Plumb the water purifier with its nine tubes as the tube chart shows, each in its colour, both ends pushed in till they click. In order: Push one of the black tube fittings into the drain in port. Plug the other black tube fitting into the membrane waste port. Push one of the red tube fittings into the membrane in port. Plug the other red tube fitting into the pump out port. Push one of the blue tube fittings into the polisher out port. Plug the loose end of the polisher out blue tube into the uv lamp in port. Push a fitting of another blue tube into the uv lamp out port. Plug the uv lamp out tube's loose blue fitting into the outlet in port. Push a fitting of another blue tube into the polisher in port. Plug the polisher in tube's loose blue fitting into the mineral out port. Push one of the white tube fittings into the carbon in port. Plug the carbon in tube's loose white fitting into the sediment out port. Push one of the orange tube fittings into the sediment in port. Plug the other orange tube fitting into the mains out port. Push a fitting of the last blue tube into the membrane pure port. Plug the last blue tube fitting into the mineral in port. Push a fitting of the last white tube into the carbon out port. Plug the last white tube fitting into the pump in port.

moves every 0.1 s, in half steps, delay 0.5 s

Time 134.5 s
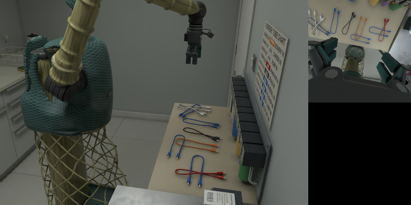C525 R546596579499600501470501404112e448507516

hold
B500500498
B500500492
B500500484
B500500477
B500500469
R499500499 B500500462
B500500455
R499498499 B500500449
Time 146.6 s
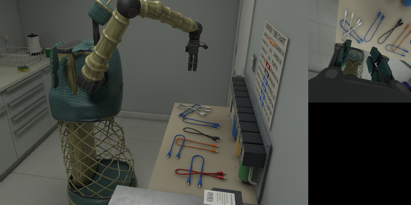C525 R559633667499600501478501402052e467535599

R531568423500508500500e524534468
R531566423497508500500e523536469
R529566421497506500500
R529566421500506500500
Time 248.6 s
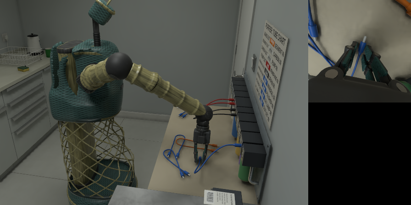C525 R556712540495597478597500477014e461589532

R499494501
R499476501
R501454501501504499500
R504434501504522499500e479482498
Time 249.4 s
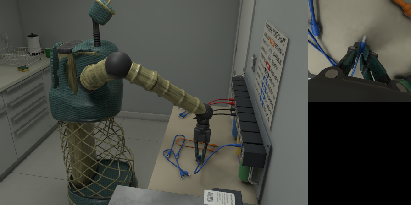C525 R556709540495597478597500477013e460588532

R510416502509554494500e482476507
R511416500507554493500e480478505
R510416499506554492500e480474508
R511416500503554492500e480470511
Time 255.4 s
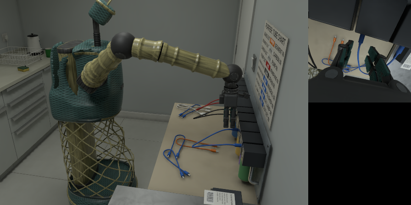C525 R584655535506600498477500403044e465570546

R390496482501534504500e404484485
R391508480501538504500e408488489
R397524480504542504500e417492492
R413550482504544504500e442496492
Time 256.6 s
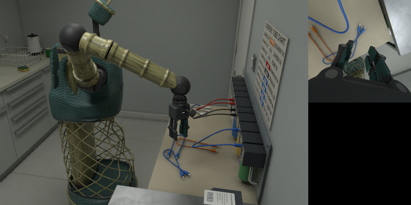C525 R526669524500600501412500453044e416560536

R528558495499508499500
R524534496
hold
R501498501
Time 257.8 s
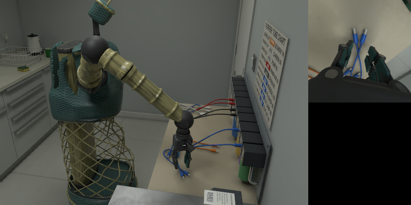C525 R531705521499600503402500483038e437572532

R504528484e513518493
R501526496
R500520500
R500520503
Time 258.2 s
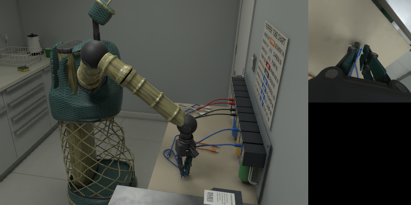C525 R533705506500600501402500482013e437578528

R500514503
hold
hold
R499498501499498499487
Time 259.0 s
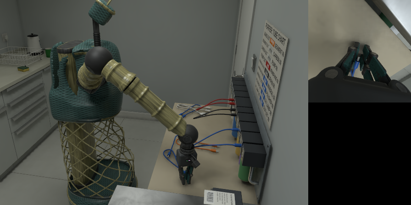C525 R534713503500600500402500482013e441582527

R506476506500488500500
R513460510500476500500e489494500
R522456514499470501500e492496500
R528466517499468501500
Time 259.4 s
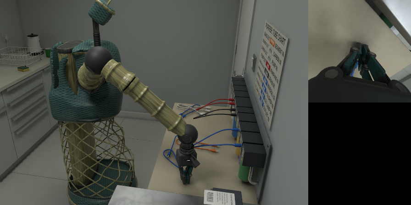C525 R534713503500600500402500481005e441582527

R538480522500466500500
R545494526500466500500
R548502529500468500500
R546508527500470500500
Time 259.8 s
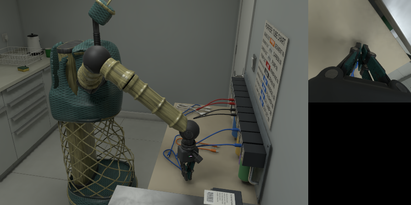C525 R537706505500600500406500466005e439581527

R539518523500478500500
R529528519500486500500e531524500
R521534513
R510532507500498497510
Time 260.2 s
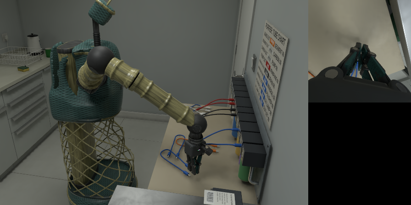C525 R545704509500600500416500446005e443581528

R504518504
hold
hold
R499492501
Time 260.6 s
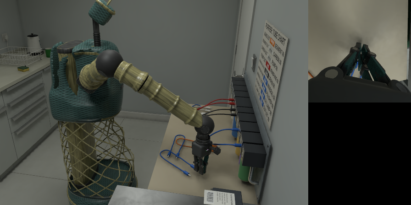C525 R553709514499600500425499434005e452586529

R497472503
R491450511499500501528
R474444534e463462505
R458452552
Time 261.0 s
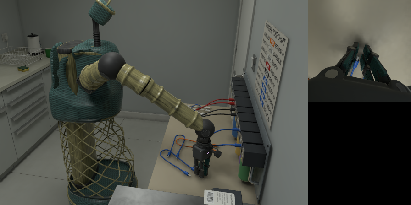C525 R554713515500600500425500434016e454588529

R456468549501502501500
R468484536
R486496520
R496498507
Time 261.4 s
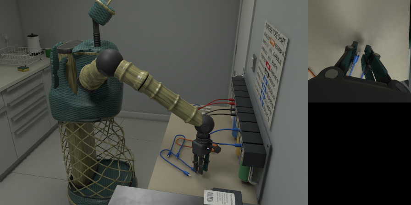C525 R551704518500600500425500434044e449582529

hold
hold
R500520503500500500484
R500540503500502500500
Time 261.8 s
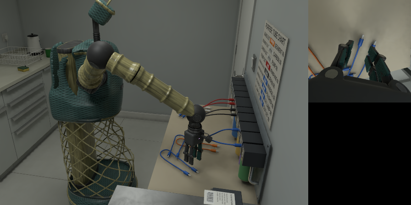C525 R544700525500600500424500435044e443576531

R501542501e518516496
R501534501497502500500e514514497
R500526503
R499520504
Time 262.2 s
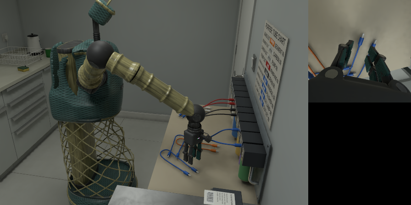C525 R544701526500600501424500435039e443577530

R500520503
R499520501
R500510500
R500502503500500500500
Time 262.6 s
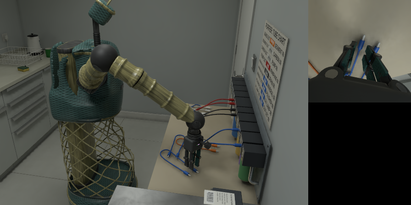C525 R544709526500600500423500436028e446580530

R500498503
R499498501500500500472
hold
hold
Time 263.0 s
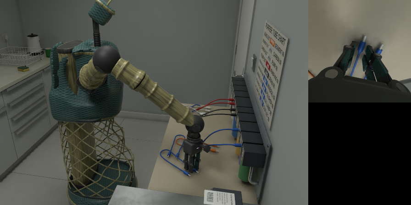C525 R544714526500600500423500436028e449582530

R501500501
hold
hold
hold
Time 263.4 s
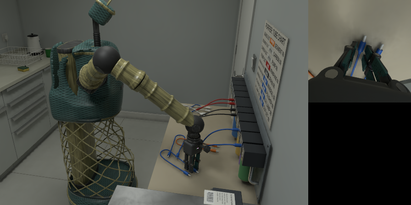C525 R544714526500600500423500436014e448582530

R500474503
R500444503e476476504
R500416503e466468505
R499402501e463464508
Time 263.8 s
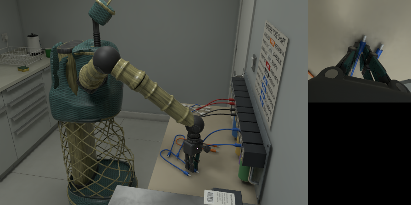C525 R544714526500600500423500436013e449582530

R500394500e463460511
R501390499e464462512
R504388496499494501500e467466512
R507388493499486501500e472472511
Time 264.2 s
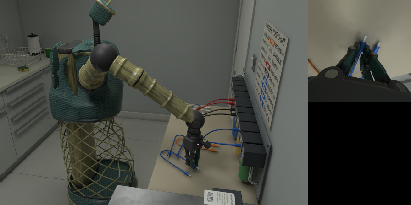C525 R544706526500600500423500436013e446579530

R510388490500476500500e476478510
R513390487501468501500e482486507
R514390486500466503500e487490504
R516390485499464501500e491490506
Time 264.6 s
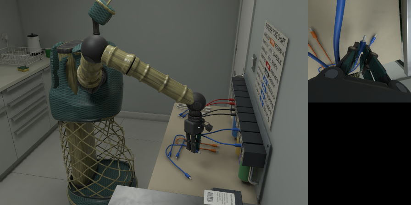C525 R544680525500600500424500435013e435569533

R514390486500464500500e497488508
R514392486500464500500e501488510
R514392483499464501500e507486513
R514396483499466501500e511486514
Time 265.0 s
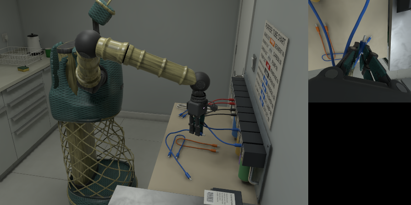C525 R547655522500600500440500420013e431566534

R511414489500472500500e513488513
R507436493500480500500e511492511
R504466496499490501500e508496506
Re504498501
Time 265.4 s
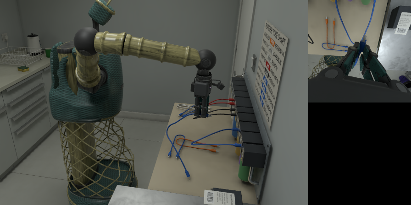C525 R549634519500600500462500408013e430564535

hold
hold
hold
hold
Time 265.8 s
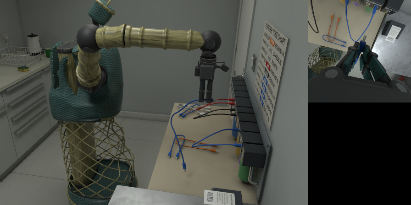C525 R552617516500600500480500402013e433561538

hold
hold
hold
hold
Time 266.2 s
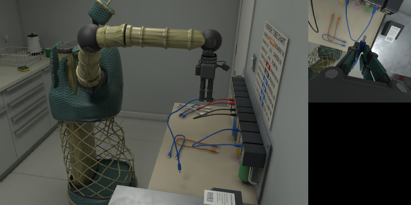C525 R552617516500600500480500402013e433561538

hold
hold
hold
hold
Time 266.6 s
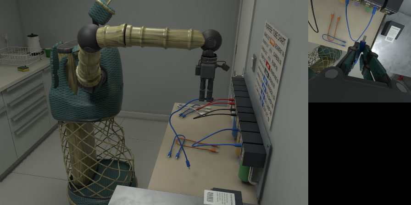C525 R552617516500600500480500402013e433561538

hold
hold
hold
hold
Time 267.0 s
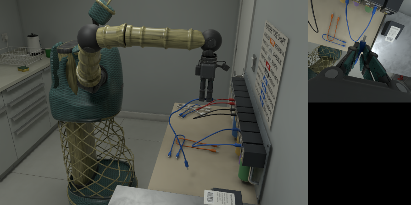C525 R552617516500600500480500402013e433561538

hold
hold
hold
hold
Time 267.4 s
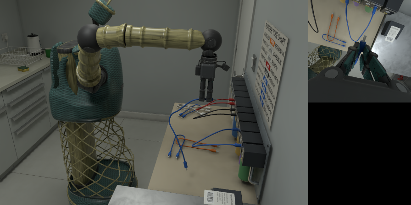C525 R552617516500600500480500402013e433561538

hold
hold
hold
hold
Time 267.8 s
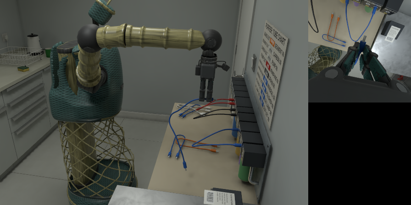C525 R552617516500600500480500402013e433561538

hold
hold
hold
R504522513
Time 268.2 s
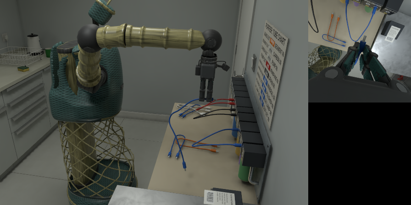C525 R552617516500600500480500402013e433561538

R508546523
R512562527
R512568530
R514570531e510518490
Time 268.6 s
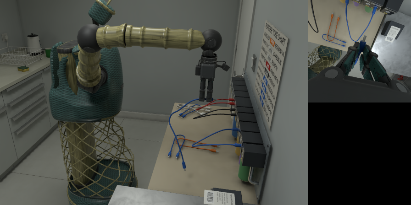C525 R552617516500600500480500402013e433561538

R519568531
R535564527
R553554523
R573542515
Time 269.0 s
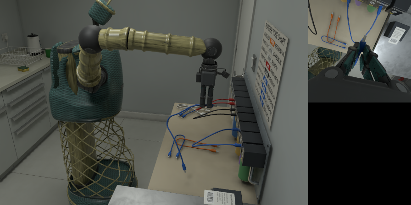C525 R554628521499600500480500402013e434562538

R582534507e580524519
R569536502500498497500
R550542499
R531546498
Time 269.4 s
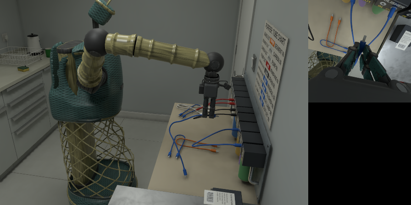C525 R560643527499600500480500402013e440565537

R523548497
R517546497
R513540499
R506522500
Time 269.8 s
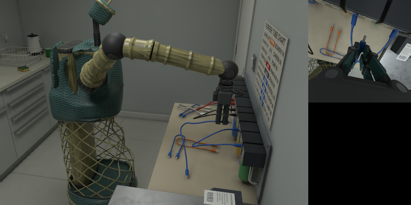C525 R577653528500600500481500402013e459571542

R501506501
hold
hold
hold
